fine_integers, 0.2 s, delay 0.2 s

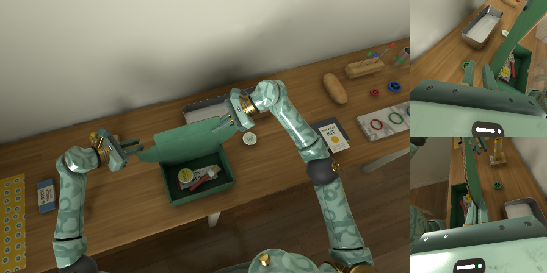R 658 35 231, -7 81 -58, 100 10 1, 2. L 674 301 189, 35 -75 -56, -90 -43 0, 18. Base. Camera 291 159 962, 42 -10 -90, -23 -97 0
65845,3519,23057,-15523,-17155,-8115,239,67392,30088,18904,20325,-12855,10778,1848,0,0,0

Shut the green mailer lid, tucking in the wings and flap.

65865,3513,22971,-15511,-17169,-8100,0,63804,28500,18813,19219,-13949,10182,6044,7,1,1
